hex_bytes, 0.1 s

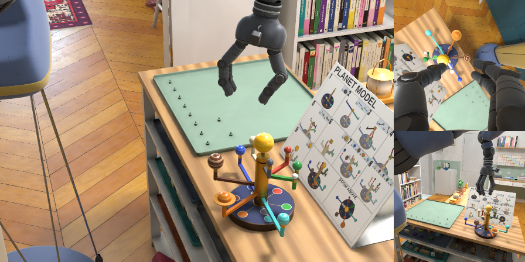R 110 717 1312, -20 97 -15, -93 -13 34, 57, tips 0 -40 177, 15 39 178, -15 39 178. Base. Camera 1047, 0 53 85, 100 1 0

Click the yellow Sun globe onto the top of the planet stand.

done
